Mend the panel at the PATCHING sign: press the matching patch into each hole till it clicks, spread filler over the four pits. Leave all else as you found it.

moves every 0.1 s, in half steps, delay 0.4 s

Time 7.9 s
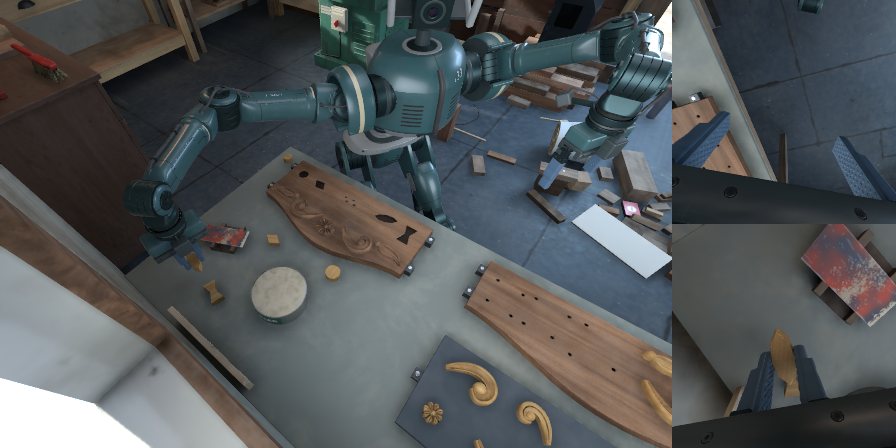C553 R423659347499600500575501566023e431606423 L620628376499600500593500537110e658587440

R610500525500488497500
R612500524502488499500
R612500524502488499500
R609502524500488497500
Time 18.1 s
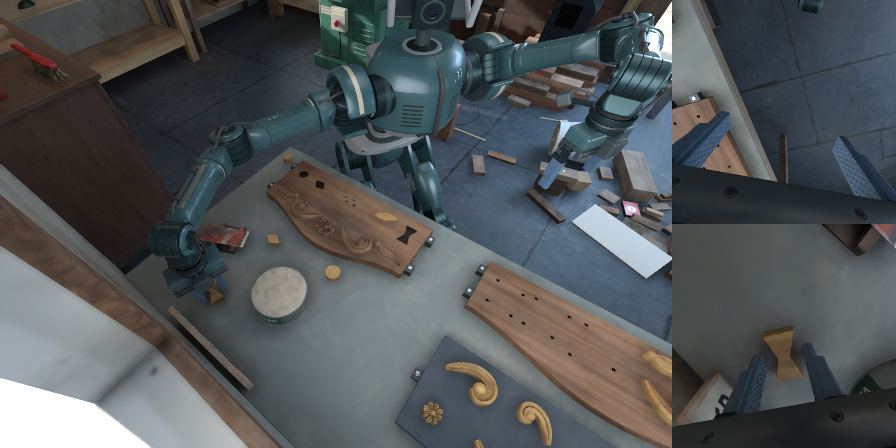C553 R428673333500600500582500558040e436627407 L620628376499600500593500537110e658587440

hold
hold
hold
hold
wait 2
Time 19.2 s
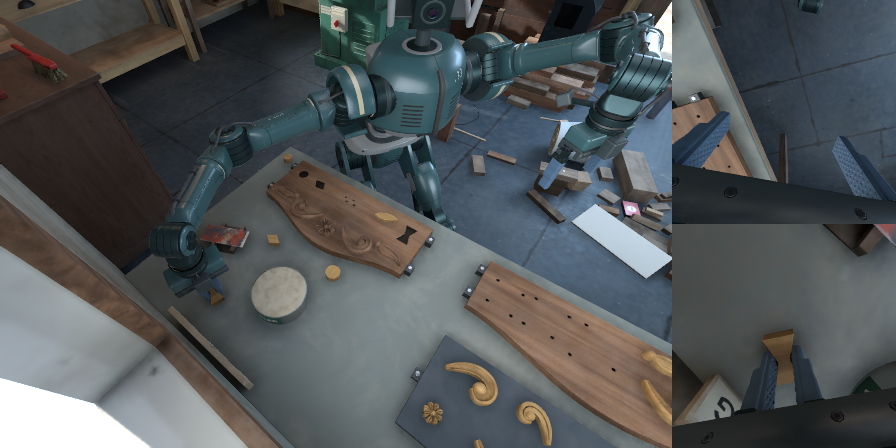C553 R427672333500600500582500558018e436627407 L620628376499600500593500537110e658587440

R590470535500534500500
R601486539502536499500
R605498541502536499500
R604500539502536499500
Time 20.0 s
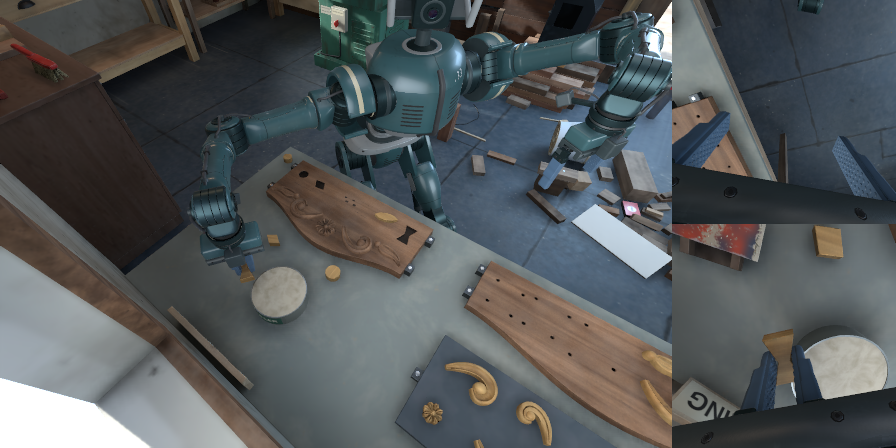C553 R454659343499600500597501523018e433624413 L620628376499600500593500537110e658587440

R605502541502536499500
R607500539500536497500
R607500539500536497500e529514451
R605500541500536500500e539516444
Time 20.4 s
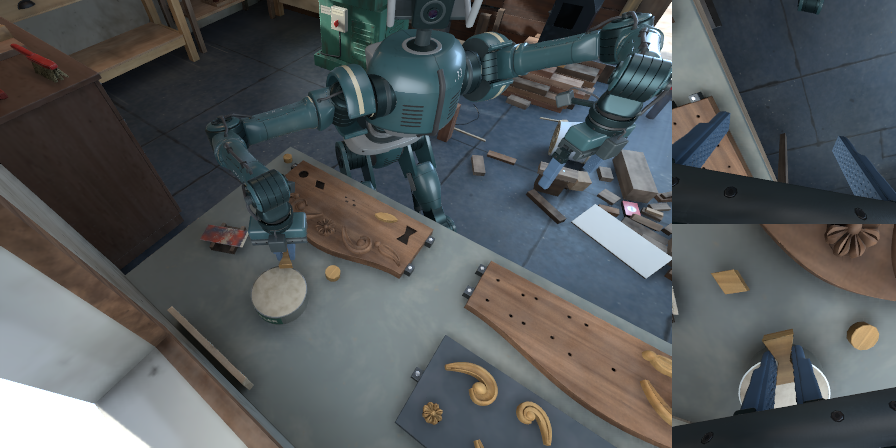C553 R478659352499600499600501495018e434625409 L620628376500600500593500537110e658587440

R604500539500536500500e543516440
R604500539500536500500
R604500539500536500500e564510433
R600502537502534499500e566492439
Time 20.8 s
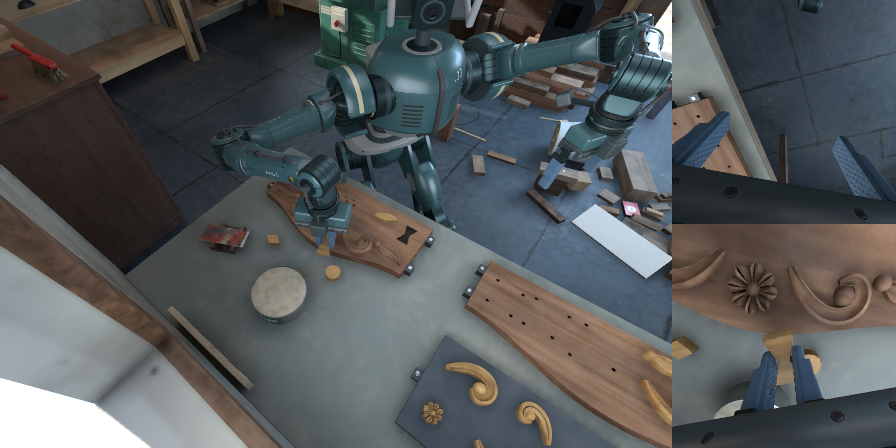C553 R497659360500600500596500472018e441628400 L620628376500600500593500537110e658587440

R584504532502530499500e554484452
R564506524499524498500e540482467
R535506512e521486484
R511502504500504500500
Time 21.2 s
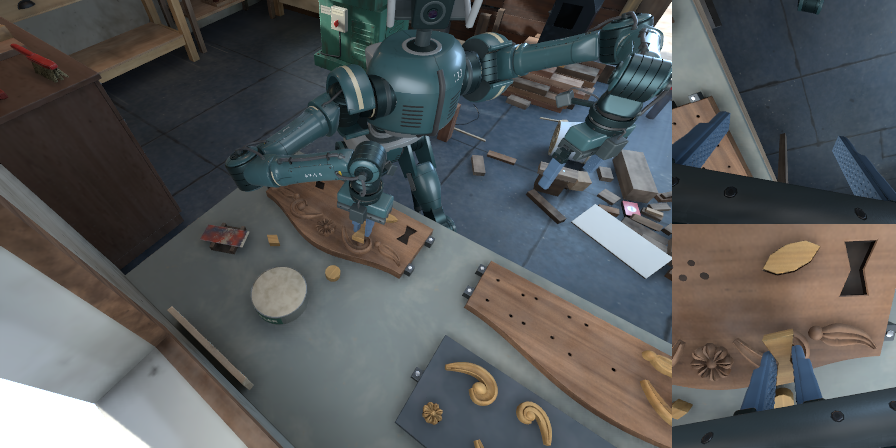C553 R519659368499600500586500449018e453630386 L620628376500600500593500537110e658587440

hold
hold
R520506496
R540512491e531498478
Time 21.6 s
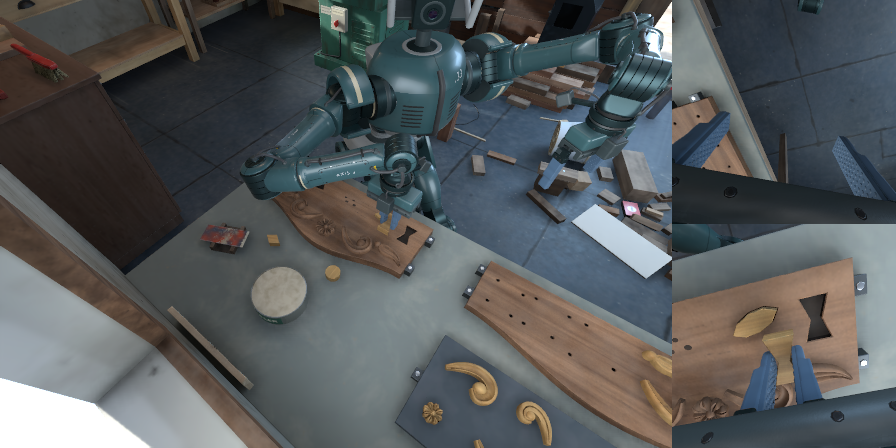C553 R530660372500600500578500438018e459627381 L620628376499600500593500537110e658587440

R550516488e541490474
R546514486e541492477
R532514491
R516514497
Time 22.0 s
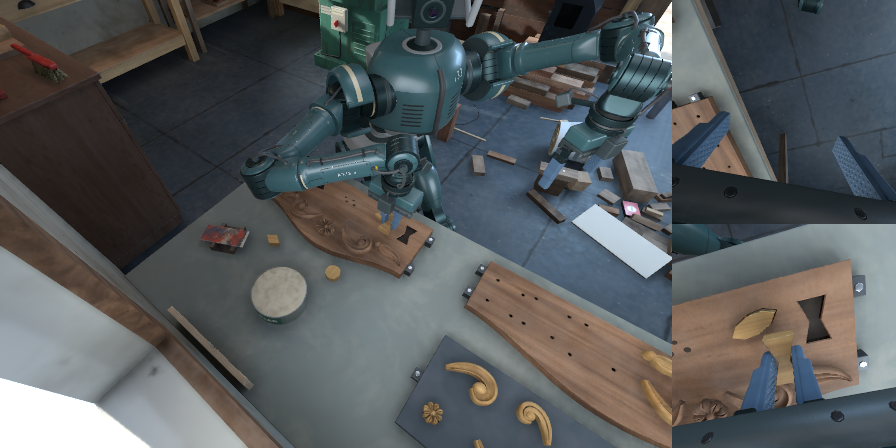C553 R534662372500600500578500437018e463627379 L620628376500600500593500537110e658587440

R506510500
hold
hold
hold
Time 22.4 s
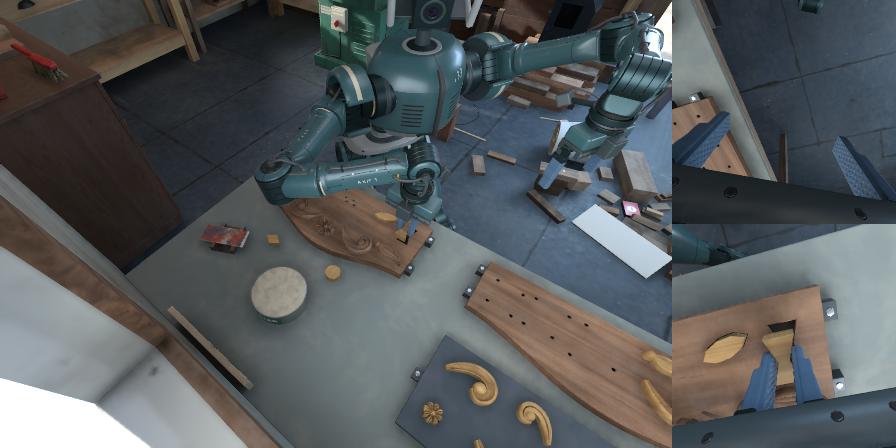C553 R541665370500600500578500437018e469627376 L620628376499600500593500537110e658587440

R500502500
R501506502
R501510502
R500510500
R500512500
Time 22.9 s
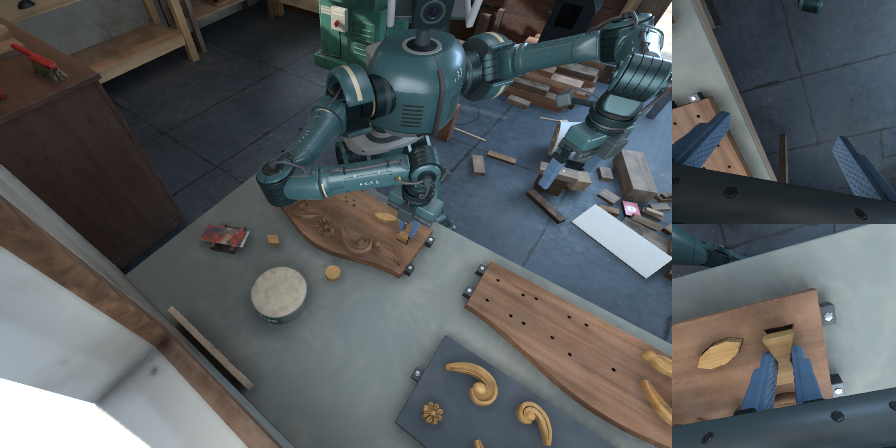C553 R542666370500600500578500437018e469627376 L620628376499600500593500537110e658587440

R500514500
R499514498
hold
hold
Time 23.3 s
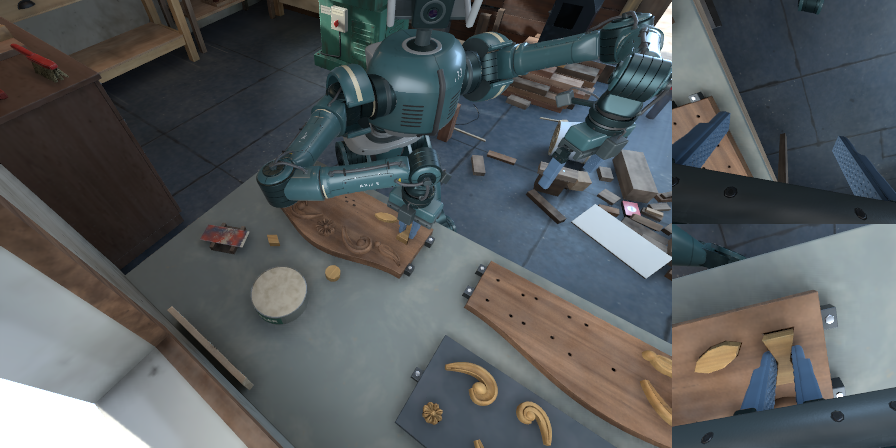C553 R542667370500600500578500438018e469628376 L620628376499600500593501537110e658587440

R499502498500500500510
R499500498500500500507
R497488497
R497476497
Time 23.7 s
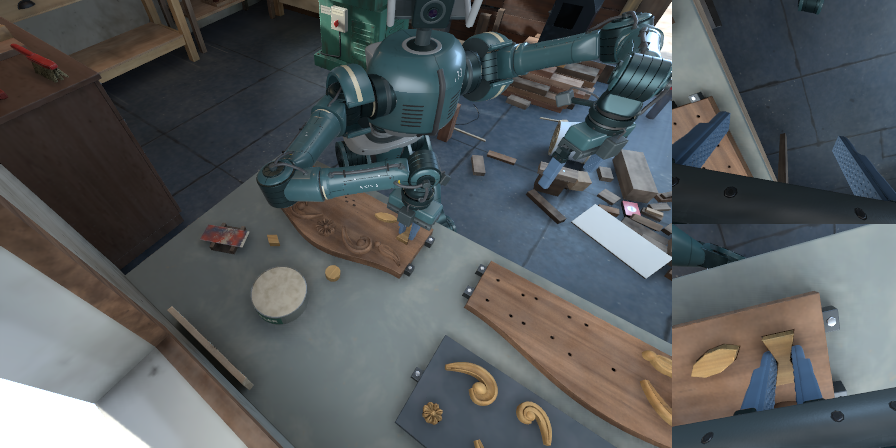C553 R542668370500600500578500438018e468628376 L620628376499600500593501537110e658587440

R499478498
hold
hold
hold
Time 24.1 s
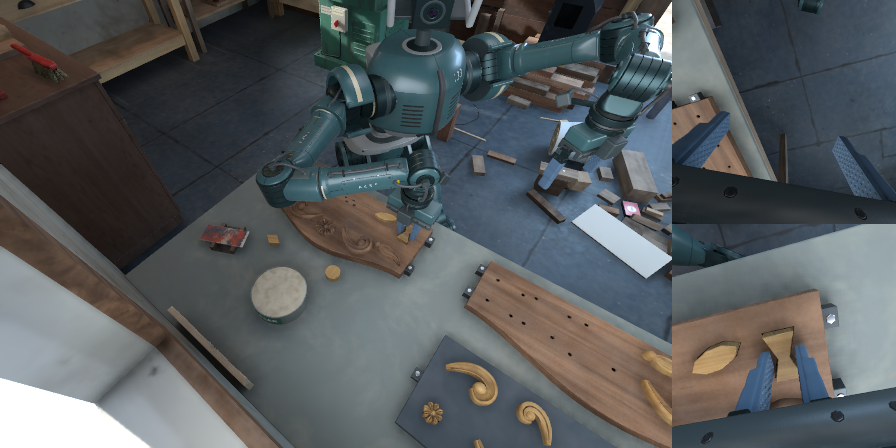C553 R542666370500600500578500437025e468627376 L620628376499600500593500537110e658587440

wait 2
R500502500500500500475
R500504500
R500506500
R500510500
R500514500
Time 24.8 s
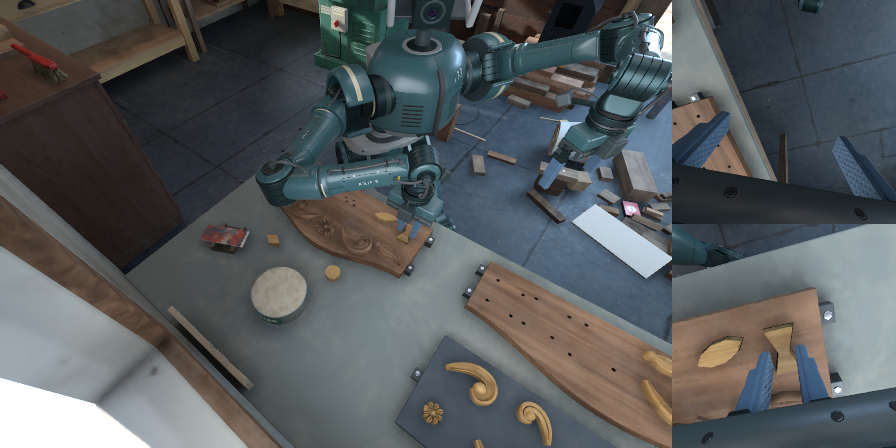C553 R541665370500600500578500438022e468627376 L620628376499600500593500537110e658587440

R498516501
R498524501
R498530501
R497530500
